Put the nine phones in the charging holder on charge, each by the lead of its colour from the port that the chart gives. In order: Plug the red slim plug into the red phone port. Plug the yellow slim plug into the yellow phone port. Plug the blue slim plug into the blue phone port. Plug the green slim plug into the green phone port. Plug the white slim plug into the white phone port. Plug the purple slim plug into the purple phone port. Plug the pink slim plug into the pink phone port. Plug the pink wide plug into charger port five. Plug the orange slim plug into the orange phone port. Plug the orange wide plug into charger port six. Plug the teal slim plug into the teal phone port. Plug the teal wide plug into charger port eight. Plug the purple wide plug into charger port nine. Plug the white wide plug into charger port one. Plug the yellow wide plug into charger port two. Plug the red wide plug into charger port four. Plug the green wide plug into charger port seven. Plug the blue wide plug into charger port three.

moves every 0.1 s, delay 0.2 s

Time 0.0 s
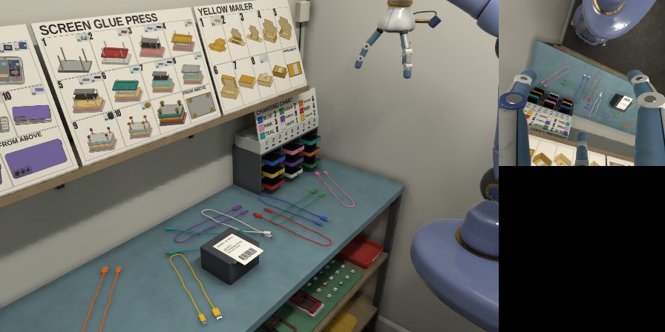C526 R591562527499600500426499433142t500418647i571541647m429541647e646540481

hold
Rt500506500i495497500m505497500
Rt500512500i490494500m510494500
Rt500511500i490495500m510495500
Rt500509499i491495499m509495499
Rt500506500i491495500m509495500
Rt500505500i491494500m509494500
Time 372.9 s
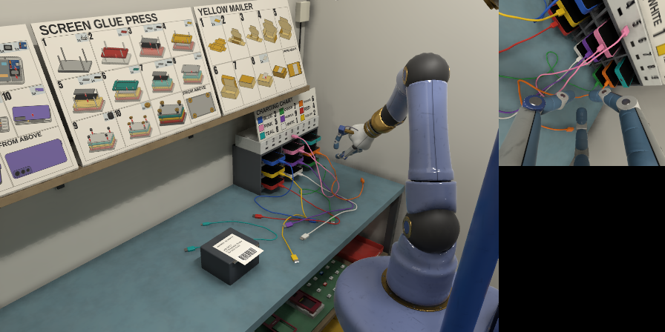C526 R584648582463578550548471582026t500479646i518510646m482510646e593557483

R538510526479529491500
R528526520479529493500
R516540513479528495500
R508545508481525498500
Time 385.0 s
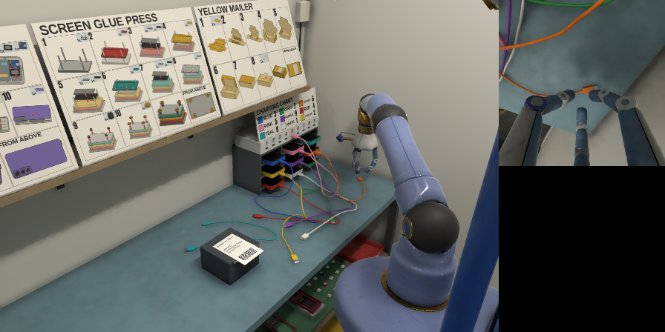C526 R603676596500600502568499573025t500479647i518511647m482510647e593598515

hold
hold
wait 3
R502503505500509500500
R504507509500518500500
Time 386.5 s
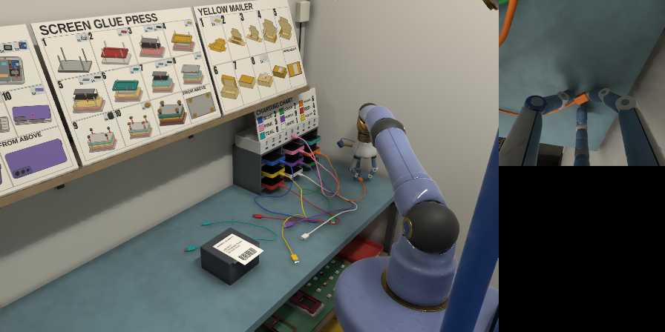C526 R605685600500600502584499555025t500479647i518511647m482510647e595609519

hold
hold
R500502500
R500503500
Rt500499500
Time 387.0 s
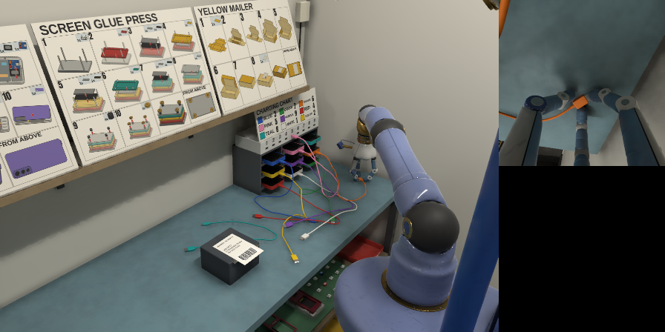C526 R605685600500600502584499555025t500480647i518511647m482510647e595609519

hold
Rt500499500
hold
hold
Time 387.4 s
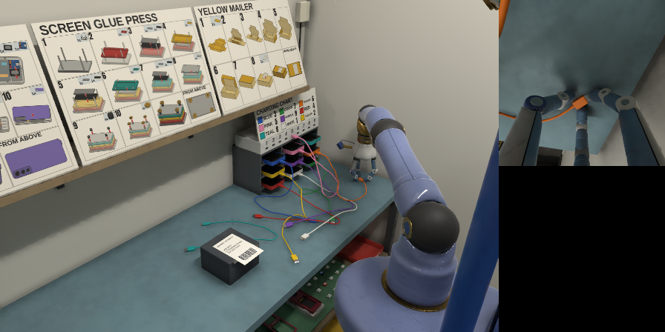C526 R605685600500600502584499555025t500480646i518511646m482510646e595609519

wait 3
R500498500m500501501
R500495499
R500492497
R500492496m500499500
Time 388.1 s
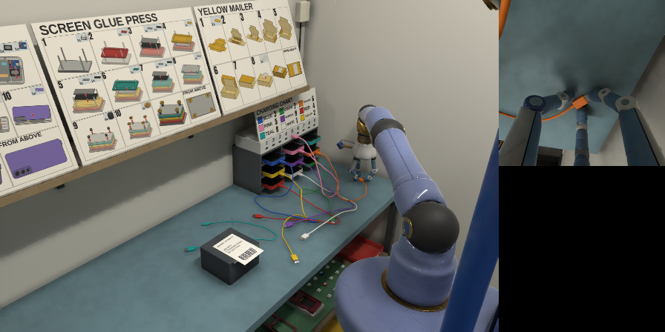C526 R605685600500600502584499555026t500479646i518510646m482511647e595608519

R499496497
hold
hold
hold
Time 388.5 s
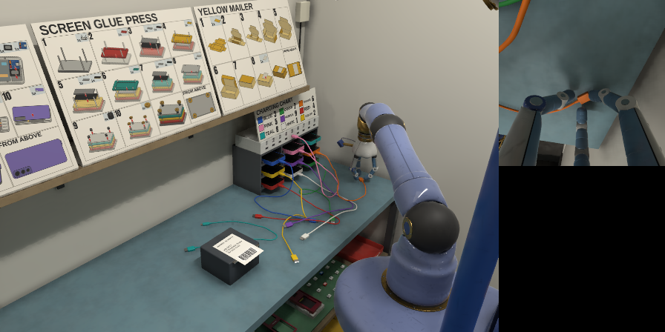C526 R605683599500600502584499555026t500479646i518510646m482510647e594605518

hold
hold
hold
hold
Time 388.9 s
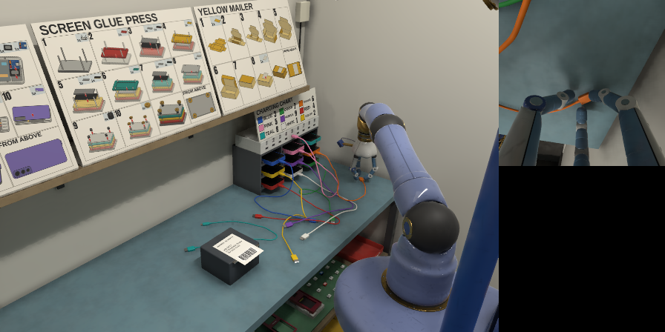C526 R605683599500600502584499555026t500479646i518510646m482510647e594605518

hold
hold
R504501501500502500500
R506503502500503500500
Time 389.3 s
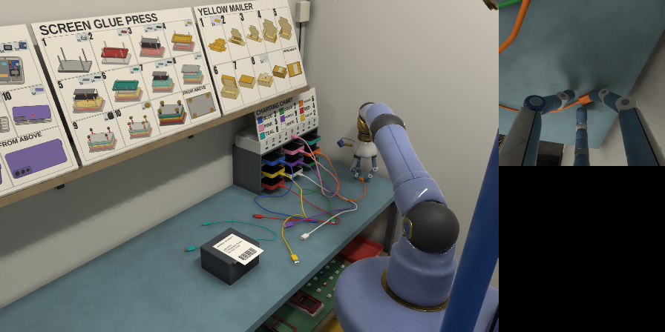C526 R605683599500600502584499555026t500479646i518510646m482510647e594605518

R504505502
R501505501
R500505500
R500504500
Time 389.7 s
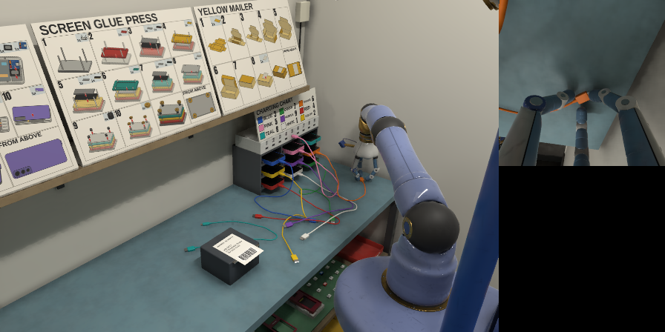C526 R606684599500600502585499552026t500479646i518510646m482510647e595607519

R500504500
Ri501500501
hold
Ri502501502
hold
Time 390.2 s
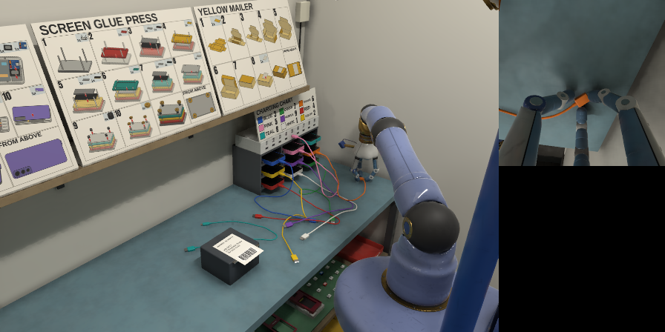C526 R606685600500600503585499552025t500479646i517510646m482510647e596608519

hold
Ri503501502
hold
Ri503502502
Ri504502503
hold
Rt500502500i501500502m503499499
Rt500503499i498499499m505498498
R500503500t500504498i496497498m507496497
R500503500t500504499i495497498
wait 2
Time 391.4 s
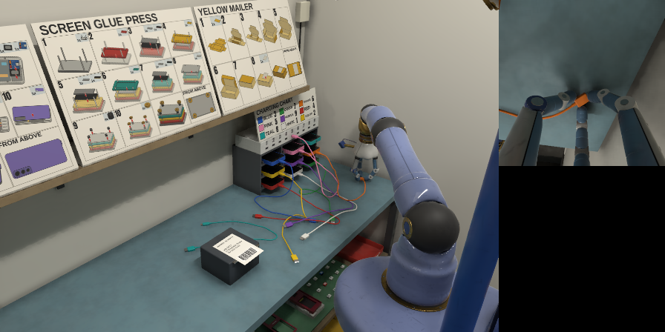C526 R606685600500600502585499552019t500482645i515509645m486508646e596608519

Rt500502499i498499500m504498498
Rm505497498
Rt500503499
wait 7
R499502500501499500500
R499501499508496501500
R499500497514491502500
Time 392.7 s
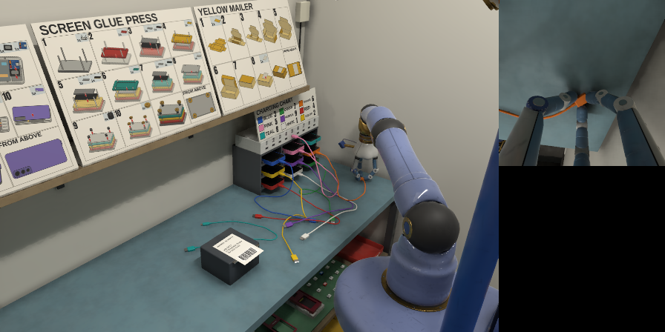C526 R606685600500600503585499553016t500483646i513507644m486508646e595607519

R498499496513480502500i501501501m504496498
R498499498508470501500
R499499499503465501500t500503498i498499499
R499499499501464501500
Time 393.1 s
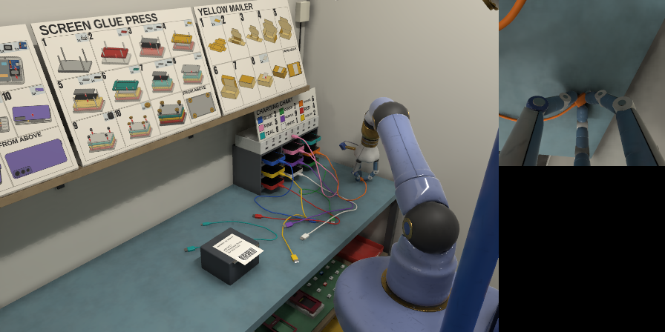C526 R606685600495598519571491569016t500483646i513507645m487508645e596592513

R500499499500468501500
R500500499500475500500
R500500500500486500500
hold
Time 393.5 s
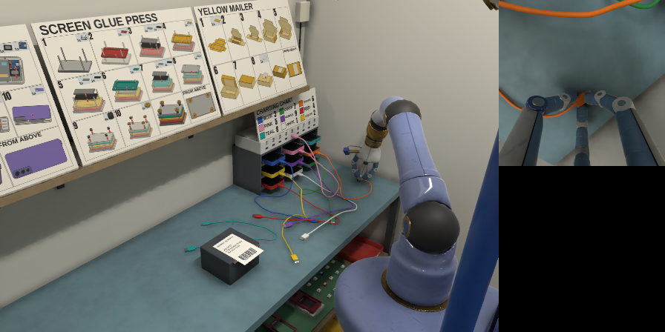C526 R605684599486598515529489595014t500483645i511507644m487508645e603594514

R500500500500499500500t500502500i502501501m502496499
hold
Ri501500501
Rt500503499m503497499
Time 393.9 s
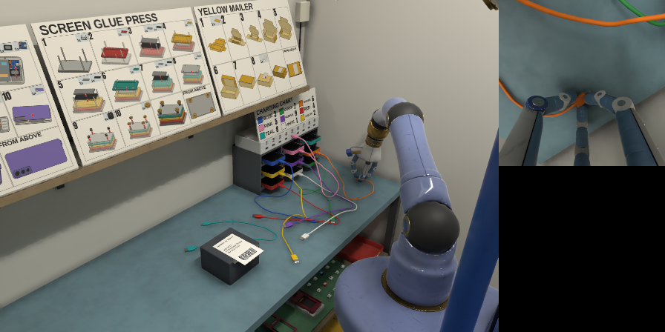C526 R605684599485598514521489597015t500483646i512507644m486508646e603595514

hold
R501500499503500504500
R501500499507500508500t500502499m501498499
R502500498511500513500t500501499i501501500
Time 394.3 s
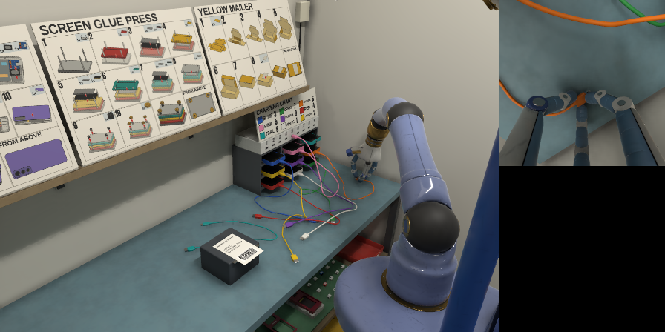C526 R605685599482597516521488597016t500483646i512507645m486508646e604594514

R502500497514500518500m501499499
R503501497516500519500
R502502497517500519500t500500501i501501501
R502502497517499520500m501498500
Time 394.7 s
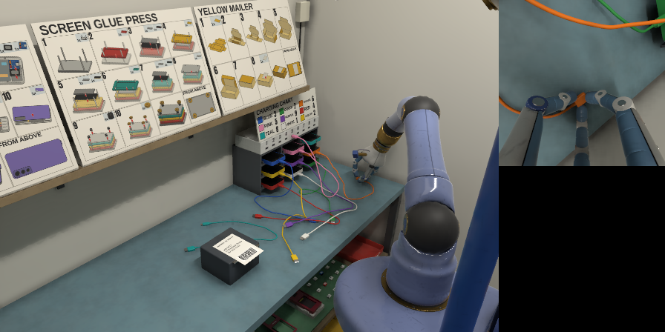C526 R605684599464588532525476594017t500483645i513508645m486509646e619588508

R503503497517499520500t500499501
R503503498515500518500
R502502499513500515500m501498499
R501502499510500511500
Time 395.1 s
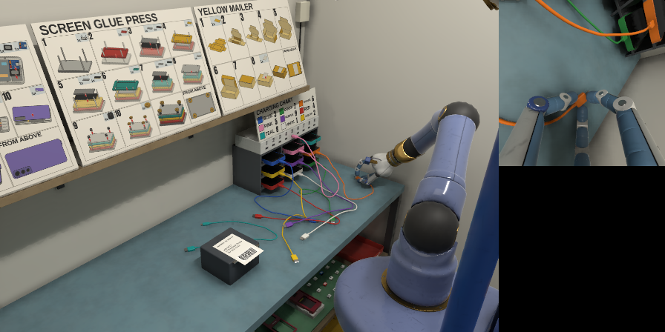C526 R606684598443564551534462586017t500484646i514508646m486509647e642596500

R501502499507500509500t500499500i501500500
R500501500505500505500
R500501500502500502500
hold
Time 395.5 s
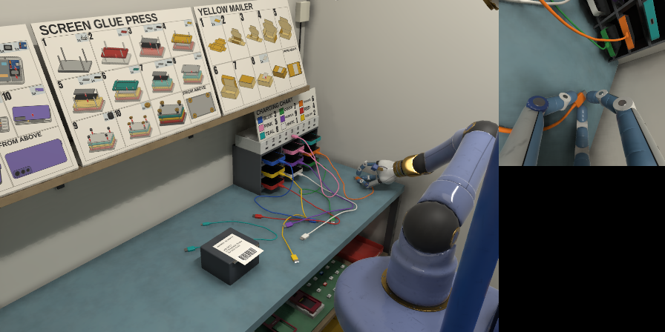C526 R606685598435548559540456581018t500483646i514508646m486509646e651604496

hold
Rt500502500i498499500m502497499
R500500500t500505498i494497497m506494496
R500497500t500506497i492496496m508493495
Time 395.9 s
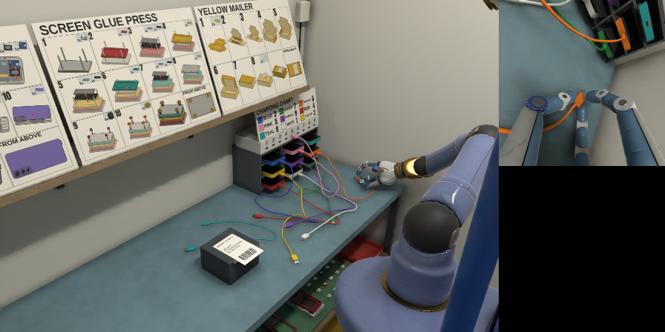C526 R606685598434547559540456580018t500482646i515508646m486509646e651605496

R500493500t500505498i495497497m506494496
R500488500t500502500i501500501m502496499
R500485500t500502499
R499490500
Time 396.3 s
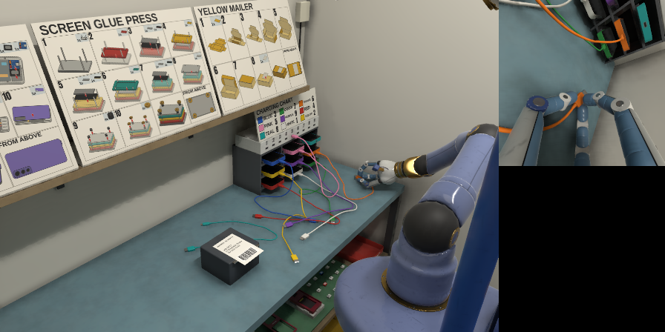C526 R607683598434547559540456580011t500483646i508505643m488508645e651602496

hold
hold
hold
hold
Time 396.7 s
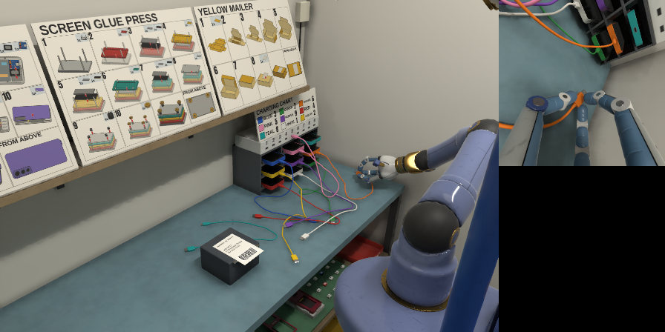C526 R606679598434547559540456580014t500483646i511506645m487508646e651601495

hold
hold
R495491500499500499500
R489481500
R482470499498500497500
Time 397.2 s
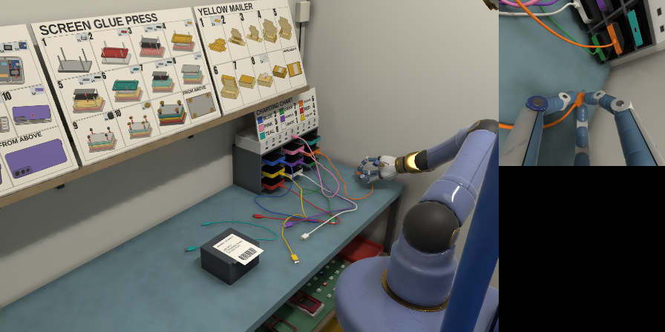C526 R606679598434547559540456580014t500483646i511506645m487508646e650599495

R477463499497500496500
R471462500496500496500
R467465500495500496500
R464467500495500495500
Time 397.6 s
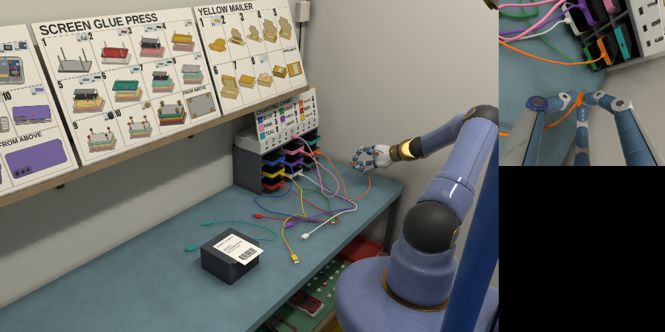C526 R596663598437553557538458582014t500483646i511506645m487508646e640585494

R462469500494501494500
R461472500494501495500t500503499m502495498
R460473500494501495500t500504499
R459475503495501495500t500503499
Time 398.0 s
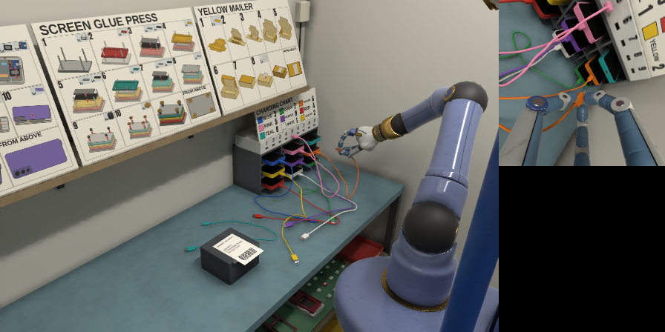C526 R579649598442562552536462585014t500483646i511506645m487508646e623572493

R458479506495501495500
R462488509
R468495512499501498500
R478499512
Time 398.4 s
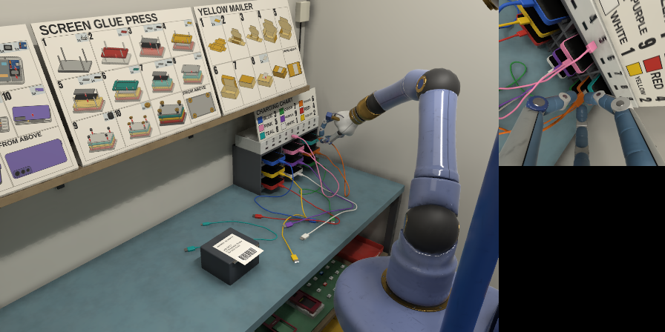C526 R561641601446569548535466587014t500483646i511506645m487508646e606568495

R484501509500500500500
R492500504
hold
hold
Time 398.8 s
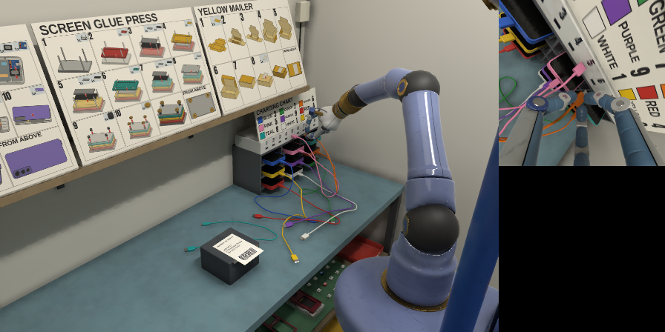C526 R554641605447570548535466588014t500483646i511506645m487508646e601570498

R500500500
hold
hold
hold
hold
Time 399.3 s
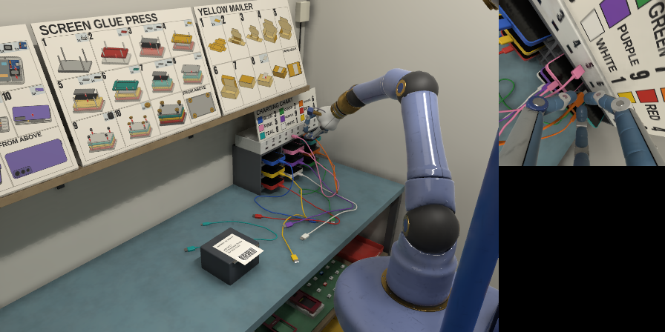C526 R554641605447570548535466587014t500483646i511506645m487508646e601570498

R497499505495497496500
R493498509491494492500
R492499508493496493500
R495499505
hold
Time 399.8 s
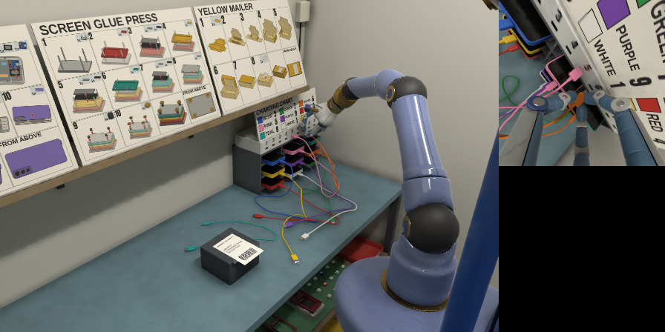C526 R551641607450578538527472592014t500483646i511506645m487507646e595576503

hold
hold
hold
hold
hold
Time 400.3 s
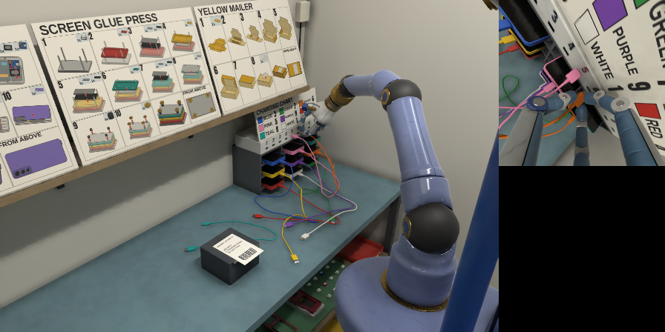C526 R551641608450578538527472592014t500483646i511506645m487507646e594577504

hold
R499500500500501501500t500505498i499500499m503495498
R498499500499503503500
R497499501t500506498i498499499m504494498
R497500502
R497501502m505494497
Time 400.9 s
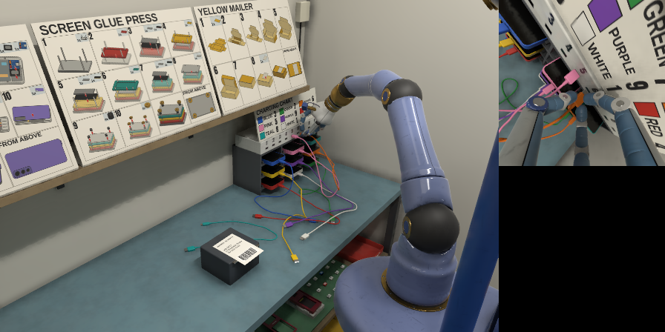C526 R550640608449577539530473591013t500483646i510506644m486508646e595577504

R498500502501500500500
R498500502502500502500
R498501502503500504500i499500500m506494496
R499501501507500507500t500506497i498499499m508493495
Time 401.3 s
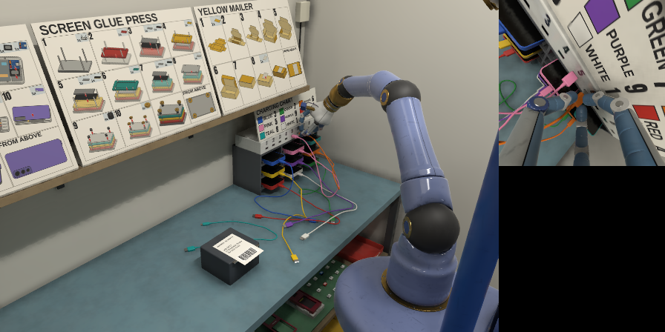C526 R549641609449576540531473591012t500484646i509505643m486507646e595577504

R499501501509501510500t500508497i496498498m509493495
R499501500506501507500t500509496i495497497m510493494
R498501501t500510495i495497497m512492493
Rt500511494i496497497m513490492
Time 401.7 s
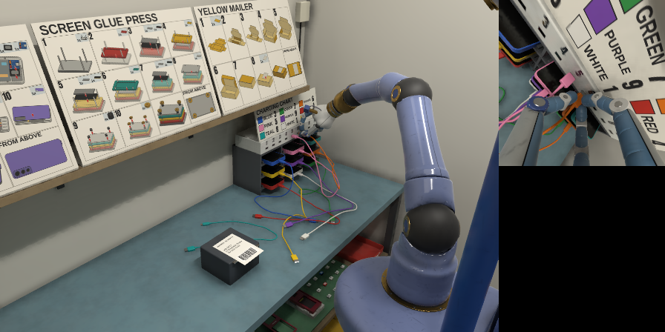C526 R549641609442566548535467588008t500484646i504503641m487508645e601575502

Rt500511495m512490493
R498500501i499499499m511488493
hold
hold
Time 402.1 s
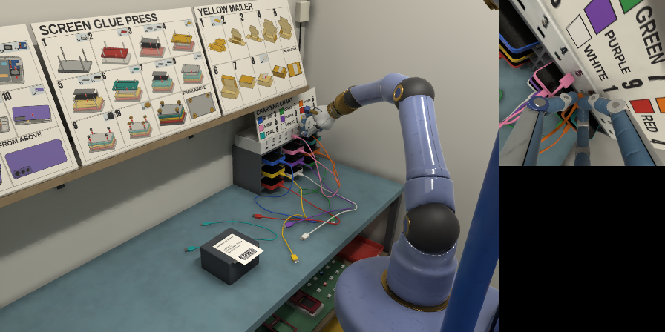C526 R549641609442566548535467588005t500485645i502501639m489509645e601575502

hold
hold
hold
Rm510487493
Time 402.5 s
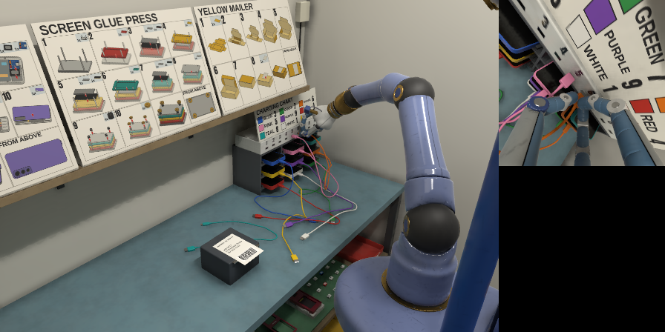C526 R549641609442566548535467588005t500485645i502501639m489509645e601575502

hold
hold
hold
R497503500508500509500t500515492i494497496m516484488
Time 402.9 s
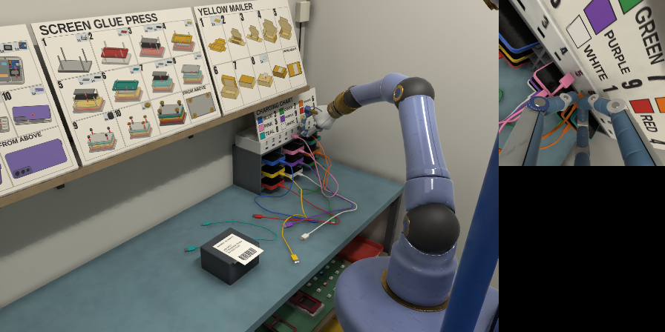C526 R549641609442566548535467588005t500485645i502501639m488508645e601575502

R497505499514500516500t500517491i492496495m518482486
R498503500511501513500
R496501501506500508500i496498497
R494500502503500504500i497499498
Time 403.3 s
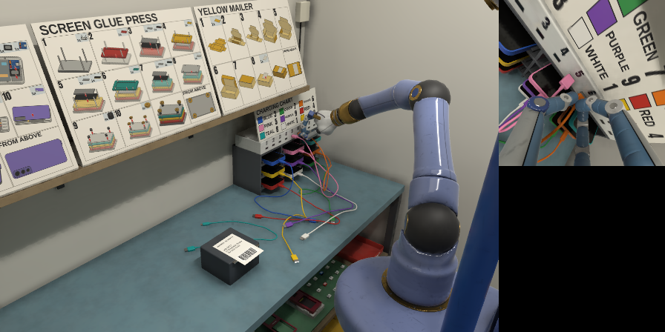C526 R549642609433548557542461582006t500485645i497498637m489508645e615578502

R493501503
R493501504
R493501503
hold
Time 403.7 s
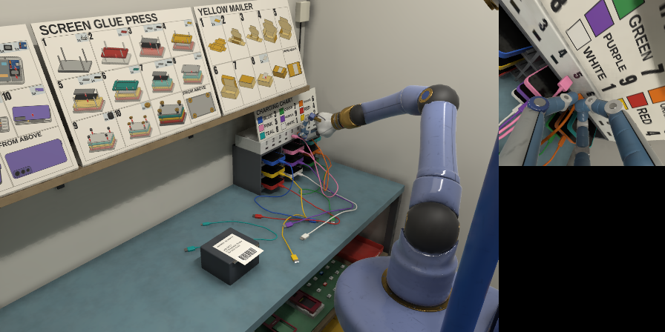C526 R549642609433546558543461581006t500485645i497498636m489508645e618580503

hold
Rt500517491i498499499m517481486
hold
R494501503
hold
R494501502
hold
R495501502t500515492i501501501m514482488
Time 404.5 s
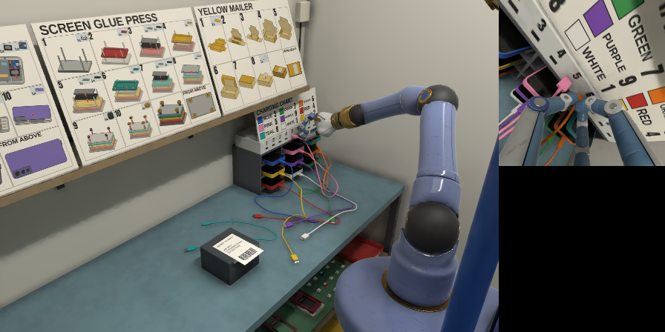C526 R549641609433546558543461581006t500485645i497498636m488508645e617580503

R498500500t500511495i506504505m509485493
R501500498t500508497i509507507m506488496
R504499496t500505498i508505505m504491497
R505499495500499500500t500504498i507503503m503493497
R507499493t500503498i505502502m502494498
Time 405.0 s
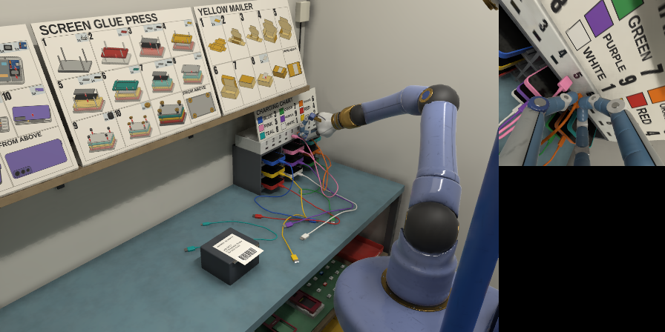C526 R549641608432546557543461582010t500484646i506504642m487509647e619580502

R510499492t500502499m501496498
R509499492t500500501i499500500m501499500
R506500494499500499500t500494502i503502501m496506502
R505500496t500489502i510506502m491508502
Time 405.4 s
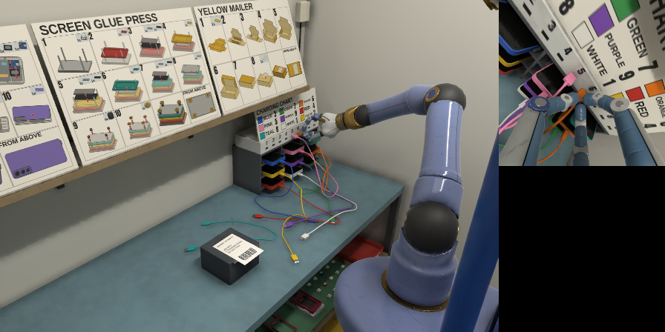C526 R553641605432546557542461582009t500485646i509505644m488506646e622578500

R504499497t500491501i512507503m491506501
hold
Rt500498500i505503501
hold
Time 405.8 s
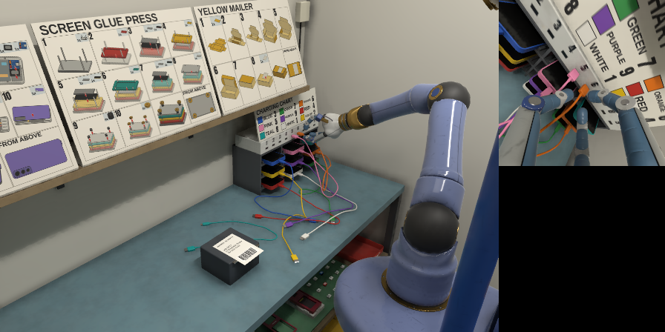C526 R554641604432547557542461582031t500476647i519511646m480512647e622577499

hold
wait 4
R507495492500500498500t500506500i496497500m505497500
R515490483500500496500
R519485471499498494500t500506500i496497500m505497500
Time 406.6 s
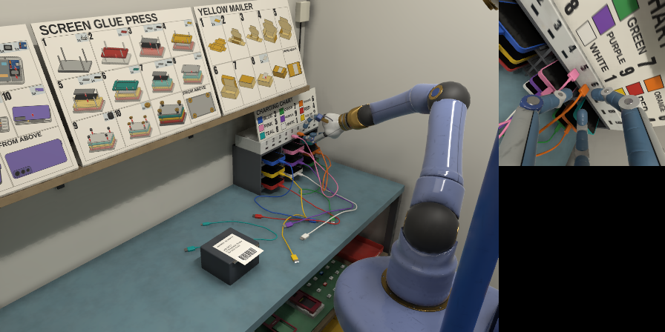C526 R555640603433548557541460582032t500476647i521512647m479512647e623576497

R516485461498496492500t500502499i498499499m503498499
R502489455497494493500t500502499i498499499m502498499
R485494452496492494500t500501500i499500500m501499500
R477497453496490494500t500500501
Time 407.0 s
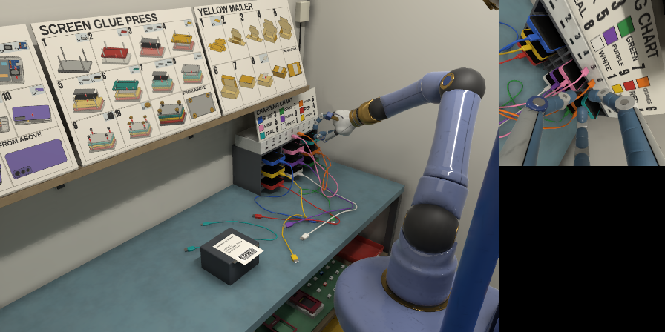C526 R560634587435555553533458584021t500482646i517509646m484509647e622563484

R473498453496489494500
R470503455495489494500
R467508459496489494500
R465514463496489494500
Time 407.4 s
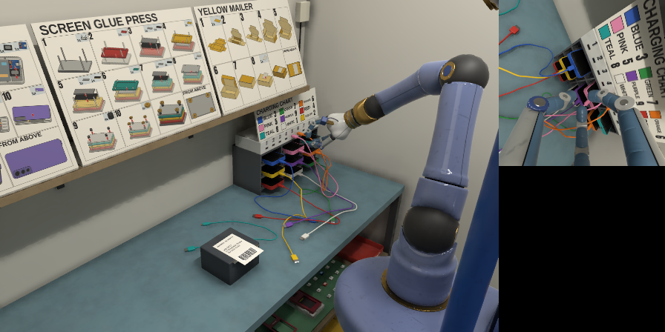C526 R549634566434563540517461590021t500482647i516510646m485509647e613554474

R463519467496489494500t500500499
R462521469497489494500
R462521469498489494500
R461520469498488493500
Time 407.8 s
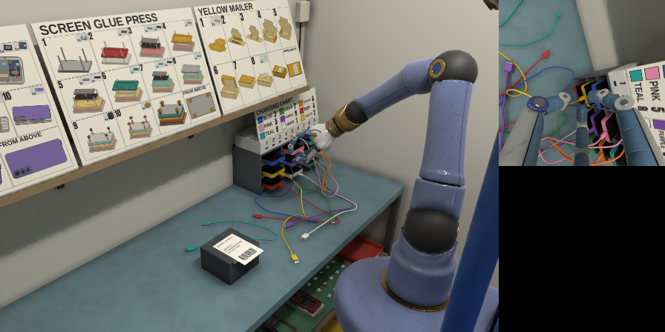C526 R532642551434571526498464593021t500482646i516509646m485509647e606553474

R461521470498489493500
R460522473498489493500
R460524477498489493500
R459527483499489492500
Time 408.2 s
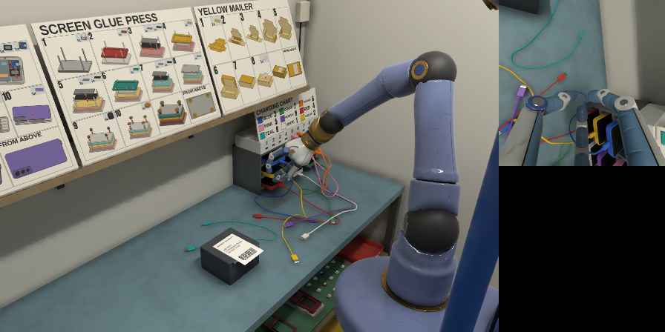C526 R514652538439578512478468592021t500482646i516509646m485509647e596555479

R458529487499490491500
R457530489500490491500
R456530490500490490500
R454528492501491488500
